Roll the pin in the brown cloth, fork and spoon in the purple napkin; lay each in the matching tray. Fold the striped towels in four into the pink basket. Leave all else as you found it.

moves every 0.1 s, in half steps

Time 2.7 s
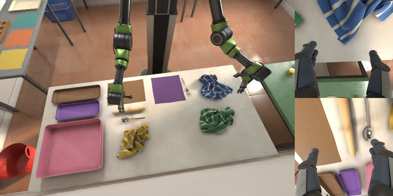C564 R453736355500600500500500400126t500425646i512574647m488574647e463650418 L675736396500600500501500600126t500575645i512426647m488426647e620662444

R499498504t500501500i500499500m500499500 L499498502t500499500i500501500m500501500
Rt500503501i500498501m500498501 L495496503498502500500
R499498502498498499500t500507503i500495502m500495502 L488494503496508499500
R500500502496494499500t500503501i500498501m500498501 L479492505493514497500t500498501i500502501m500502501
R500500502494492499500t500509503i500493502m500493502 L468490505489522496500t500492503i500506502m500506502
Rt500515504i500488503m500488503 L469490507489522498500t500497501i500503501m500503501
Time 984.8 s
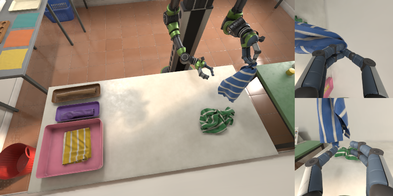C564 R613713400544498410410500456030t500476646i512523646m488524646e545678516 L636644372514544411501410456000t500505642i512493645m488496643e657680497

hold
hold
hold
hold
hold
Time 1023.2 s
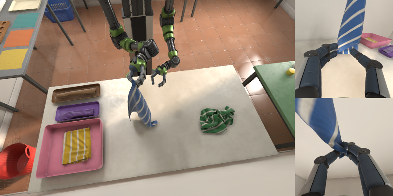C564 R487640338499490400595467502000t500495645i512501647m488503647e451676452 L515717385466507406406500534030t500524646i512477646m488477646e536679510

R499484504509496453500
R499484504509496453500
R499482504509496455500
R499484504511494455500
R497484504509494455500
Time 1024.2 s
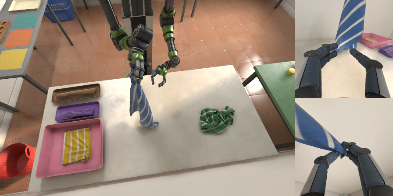C564 R487634339505503400556417500000t500495645i512502648m488502647e454674446 L515717385466507406406500534030t500524646i512477646m488477646e536679510

R497484504506496460500
R497484504506496462500
R498484502506494462500
R499486504506494462500
R499486504506494464500
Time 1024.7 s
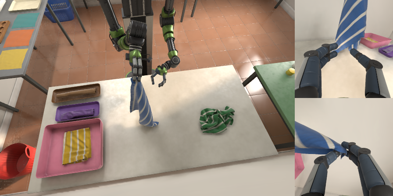C564 R487631339509506401530405497000t500495645i512502648m488502647e453673443 L515717385466507406406500534030t500524646i512477646m488477646e536679510

R497486504506494464500
R497484504506494464500
R497484504507496465500
R499484504507496467500
R499486504505496466500
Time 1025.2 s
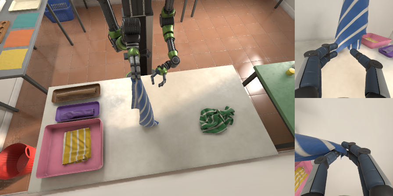C564 R487629339514507401508401494000t500495645i512502648m488502647e452673441 L515717385466507406406500534030t500524646i512477646m488477646e536679510

R497486504505496466500
R497486504505496466500
R497484504507496467500
R499486504507496467500
R499486504507498465500
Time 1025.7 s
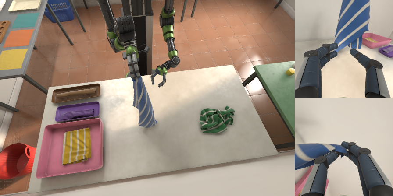C564 R487626339518508402482402489000t500495645i512502648m488502647e450672439 L515717385466507406406500534030t500524646i512477646m488477646e536679510

R499486504508500463500
R499484504510500463500
R499486504510500463500
R499486504512500463500
R497486504512502461500
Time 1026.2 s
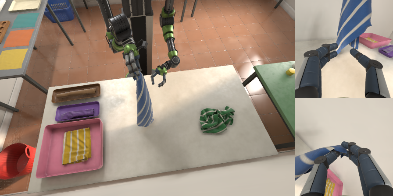C564 R487623340520510403456412482000t500495645i512502648m488502647e448672437 L515717385466507406406500534030t500524646i512477646m488477646e536679510

R497486504512502459500
R499486504514502460500
R499486504516502460500
R499484506516504460500
R499484506516504460500
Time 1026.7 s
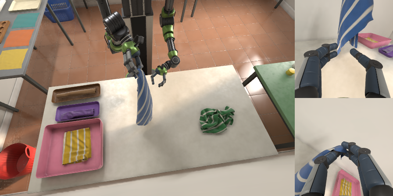C564 R487621340521515403432431475000t500495645i512502648m488502647e446671435 L515717385466507406406500534030t500524646i512477646m488477646e536679510

R499484504519504458500
R499486504519502458500
R499486504518502462500
R497490504515502468500
R499492504512502476500
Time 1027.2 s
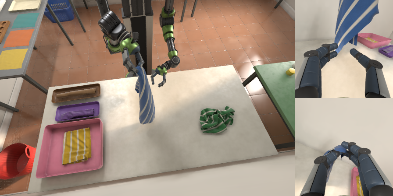C564 R488618340524521405416456469000t500495645i512503648m488502647e444671433 L515717385466507406406500534030t500524646i512477646m488477646e536679510

hold
hold
hold
hold
hold
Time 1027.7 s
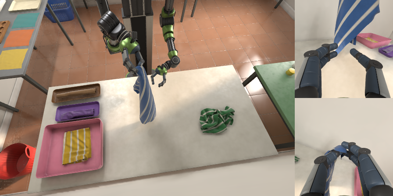C564 R488618341525522406414460468000t500495645i512503648m488502647e444671433 L515717385466507406406500534030t500524646i512477646m488477646e536679510

hold
hold
hold
hold
hold
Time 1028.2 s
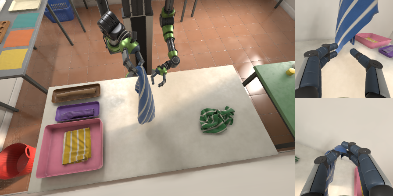C564 R488618341525522406414460468000t500495645i512503648m488502647e444671433 L515717385466507406406500534030t500524646i512477646m488477646e536679510

hold
hold
hold
hold
hold
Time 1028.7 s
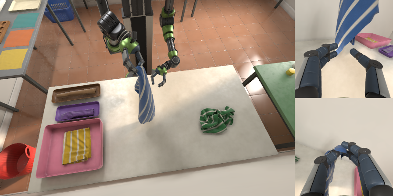C564 R488618341525522406414460468000t500495645i512503648m488502647e444671433 L515717385466507406406500534030t500524646i512477646m488477646e536679510

hold
hold
hold
hold
hold
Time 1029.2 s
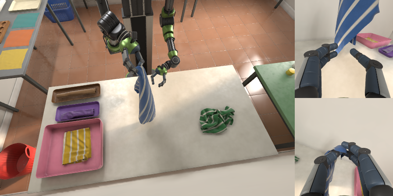C564 R488618341525522406414460468000t500495645i512503648m488502647e444671433 L515717385466507406406500534030t500524646i512477646m488477646e536679510

hold
hold
hold
hold
hold
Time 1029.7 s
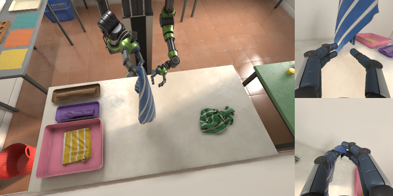C564 R488618341525522406414460468000t500495645i512503648m488502647e444671433 L515717385466507406406500534030t500524646i512477646m488477646e536679510

hold
hold
hold
hold
hold
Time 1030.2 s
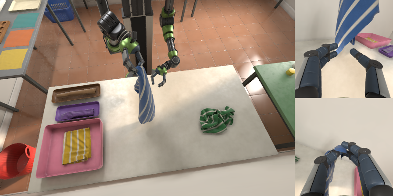C564 R488618341525522406414460468000t500495645i512503648m488502647e444671433 L515717385466507406406500534030t500524646i512477646m488477646e536679510

hold
hold
hold
hold
hold
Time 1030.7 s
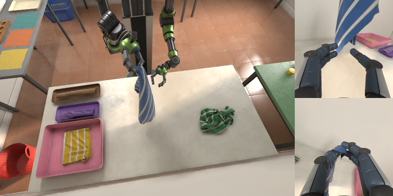C564 R488618341525522406414460468000t500495645i512503648m488502647e444671433 L515717385466507406406500534030t500524646i512477646m488477646e536679510

hold
hold
hold
hold
hold
L496498501497498493500
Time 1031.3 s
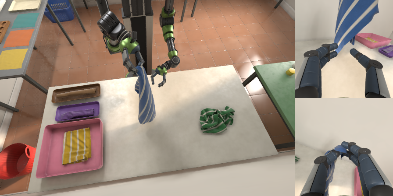C564 R488618341525522406414460468000t500495645i512503648m488502647e444671433 L515717385466507406406500534030t500524646i512477646m488477646e536679510

L490496500496496489500
L482494501491492480500
L478490501488490476500
L472488500483488469500
L470488499481488467500
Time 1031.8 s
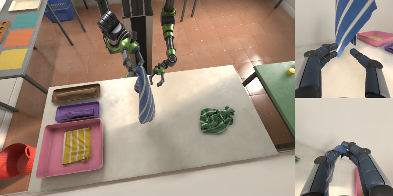C564 R488618341525522406414460468000t500495645i512503648m488502647e444671433 L512716385472504404405515528030t500524646i512477646m488477646e538679514

L470488499481490467500
L470488499481490467500
L470488499479490466500
L470488499479490464500
L470488499477490464500
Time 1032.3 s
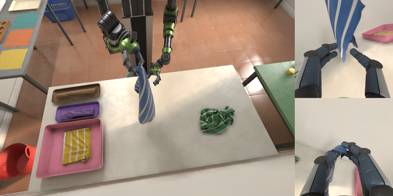C564 R488618341525522406414460468000t500495645i512503648m488502647e444671433 L506713384480496402411542516030t500524646i512477646m488477646e543678516

L468488499477490466500
L468488499477490466500
L470490499477490466500
L470490497477490466500
L470490497477490466500
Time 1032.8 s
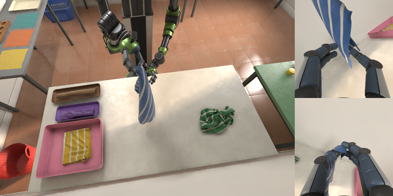C564 R488618341525522406414460468000t500495645i512503648m488502647e444671433 L499711384485484403424564501030t500524646i512477646m488477646e548678514

L470490497475490466500
L470488499475488466500
L470488499473488467500
L470488499473488467500
L470488497475486468500
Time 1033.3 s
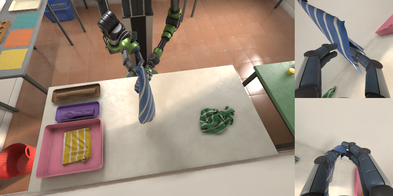C564 R488618341525522406414460468000t500495645i512503648m488502647e444671433 L493708383487469406442579481030t500524646i512477646m488477646e550679508

L470490497475486466500
L470492497475484466500
L470490497473484465500
L470490499473482467500
L470490499473482467500
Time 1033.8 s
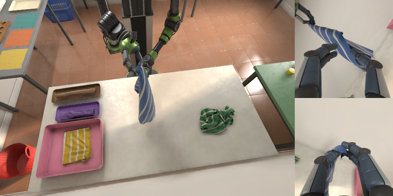C564 R488618341525522406414460468000t500495645i512503648m488502647e444671433 L487706382488454412466585460030t500524646i512477646m488477646e547681500

L470490499475480468500
L472490498476482470500
L476490498480484475500
L484492500485488481500
L492494501
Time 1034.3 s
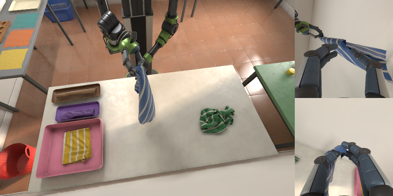C564 R487618340525522406414460468000t500495645i512503648m488502647e444671433 L482704381488443419488582444030t500524646i512477646m488477646e542681493

L496496501
hold
hold
R500496502502504498500 L502500502500498500500
R498496502504508499500 L502500500
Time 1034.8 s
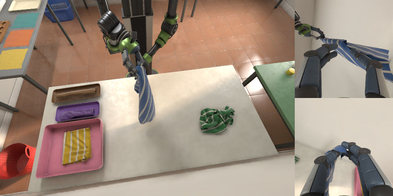C564 R487618340524522405414460469000t500495645i512503648m488502647e444671433 L481704381488441420492581442030t500524646i512477646m488477646e541681492

R498496500506514499500 L504500499498496500500
R498496500506518499500 L505500497498496500500
R500496500506522499500 L507500497498496500500
R500496500506524499500 L507500497498496500500
R498494500507526497500 L507500497498494500500
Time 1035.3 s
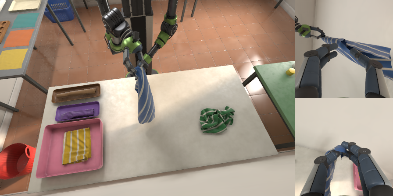C564 R487618340510527404410462480000t500495645i512503648m488502647e447670432 L482704380490440420494580441030t500524646i512477646m488477646e540681491

R498496500507528497500 L507500497
R498496498507528495500 L507502497498496502500
R498496498505528495500 L507502497498496502500
R498494498505526495500 L507502497498494502500
R498496498505526497500 L507500497
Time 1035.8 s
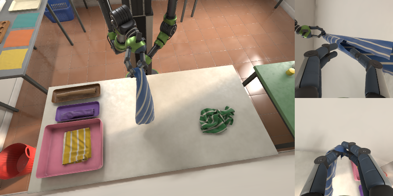C564 R486617339492531405406466496000t500495645i512503648m488502647e453668431 L484705379494439421496579439030t500524646i512477646m488477646e539681490

R498496500505528497500 L507500497498496500500
R498496500505528495500 L507500495498496500500
R498496498505528495500 L507500495498494500500
R496496497505528495500 L507500495
R496496497505530495500 L507502497498496500500
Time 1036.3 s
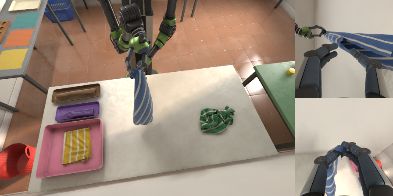C564 R485617338474535410406468515000t500495645i512503648m488502647e458665429 L485705378496438421498579438030t500524646i512477646m488477646e538681488

R496496497505530495500 L507502497498496500500
R498496498503530494500 L507502497498496500500
R498496498503530496500 L507500497498494502500
R498496498501530496500 L507500497
R496496497501530496500 L507500497498496500500
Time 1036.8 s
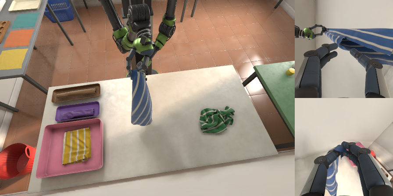C564 R484617337456538418411471534000t500495645i512503648m488502647e464662428 L487705377499437422499578437030t500524646i512477646m488477646e536681487

R496496497501530496500 L507500497498496500500
R496496497500530498500 L507500497498494500500
R499496496500532498500 L507502497
R499496496500532500500 L507502497498496500500
R497496495498532500500 L507502497498496500500
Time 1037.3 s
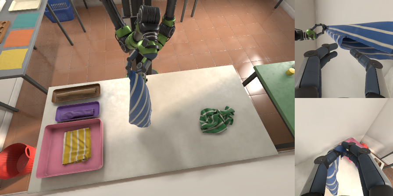C564 R483616336439539431420472554000t500495645i512503648m488502647e469658425 L489706376501436423502577436030t500524646i512477646m488477646e535681485

R496496497498532502500 L507500495498496500500
R496498497498532502500 L505500495498496500500
R497496495498532502500 L505500497498496500500
R497498495495532503500 L505500497498494500500
R497496495495530505500 L507500497498494500500
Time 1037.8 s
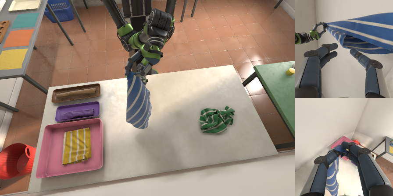C564 R482616334424537446436472571000t500495645i512503648m488501647e474653423 L490706374504435424504576435030t500524646i512477646m488477646e534681484

R497498495495530507500 L507502497
R497498495493530507500 L507502497498496500500
R497498495493530509500 L507500497496496501500
R496498497493530509500 L507500495496496501500
R496498497492528511500 L507500495498496500500
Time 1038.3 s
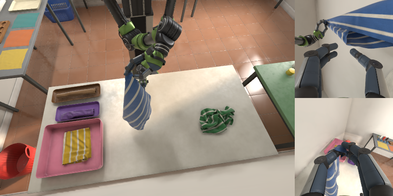C564 R481616333412530463455472585000t500495645i512502648m488501647e478648420 L492707373506434425506575434030t500524646i512477646m488477646e532681481

R496498497492526511500 L505500497498496500500
R496498497492522511500 L504500499
R496498499493516507500 L502500500498498500500
R496498499495510505500
L500500502500498500500
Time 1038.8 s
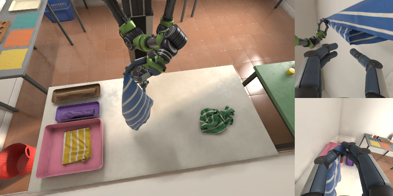C564 R481615333406522473468474591000t500495645i512502648m488501647e480645418 L493707373508433426507574433030t500524646i512477646m488477646e531680480

hold
L498498502
hold
R499498504
hold
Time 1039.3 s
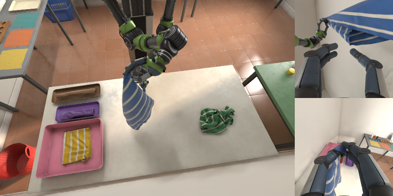C564 R481615333406522474468474591000t500495645i512502648m488501647e480645418 L492707373508433426507575434030t500524646i512477646m488477646e531680480

hold
R499500504
hold
hold
hold
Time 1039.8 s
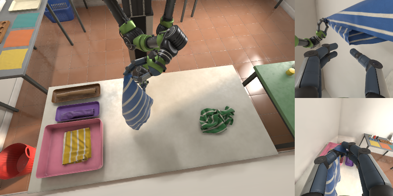C564 R481615333406522474468474591000t500495645i512502648m488501647e480645418 L492707373508433426507575434030t500524646i512477646m488477646e531680480

hold
hold
hold
hold
hold
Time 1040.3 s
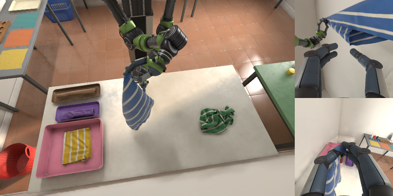C564 R481616333406522474468474591000t500495645i512502648m488501647e480645418 L492707373508433426507575434030t500524646i512477646m488477646e531680480

hold
hold
hold
hold
hold
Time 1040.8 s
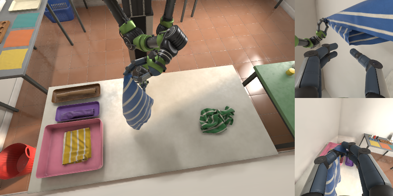C564 R481615333406522474468474591000t500495645i512502648m488501647e480645418 L492707373508433426507575434030t500524646i512477646m488477646e531680480

hold
hold
hold
hold
hold
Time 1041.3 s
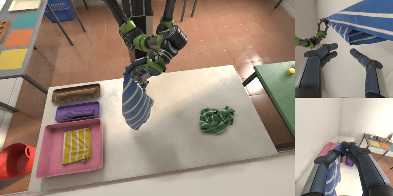C564 R481615333406522474468474591000t500495645i512502648m488501647e480645418 L492707373508433426507575434030t500524646i512477646m488477646e531680480

hold
hold
hold
hold
hold
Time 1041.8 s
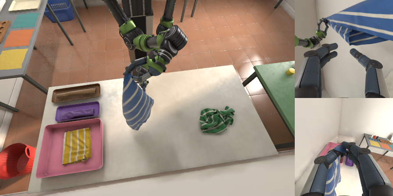C564 R481615333406522474468474591000t500495645i512502648m488501647e480645418 L492707373508433426507575434030t500524646i512477646m488477646e531680480

hold
hold
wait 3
R499498506502496500500
R498498510502492500500
R498498516502486498500
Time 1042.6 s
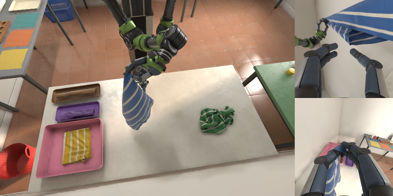C564 R481615333407522472467473590000t500495645i512502648m488501647e480646419 L493707373508433426507575434030t500524646i512477646m488477646e531680480

R497498518501482496500
R499498522501478496500
R499498522501476496500
R498498524499474496500
R499496522498474498500
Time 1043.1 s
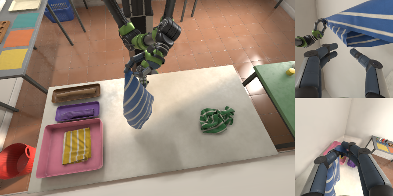C564 R481615337413525458452474584000t500495645i512502648m488501647e477652424 L492707373508433426507575434030t500524646i512477646m488477646e531680480

R498498524498474500500
R498498524498474500500
R498498524498474502500
R499498522498476502500
R499500522498476502500
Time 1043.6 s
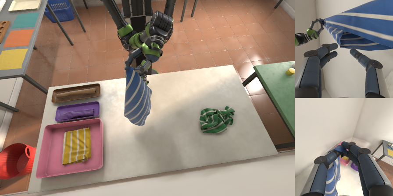C564 R481615341422524442437474573000t500495645i512502648m488502647e472659430 L492707373508433426507575434030t500524646i512477646m488477646e531680480

R497500520498478502500
R497500518497482504500
R498498514497486504500
hold
hold
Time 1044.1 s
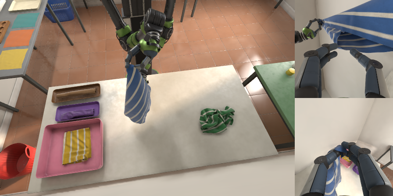C564 R481615343430522432429474565000t500495645i512502648m488502647e469663434 L492707373508433426507575434030t500524646i512477646m488477646e531680480

hold
hold
hold
hold
hold
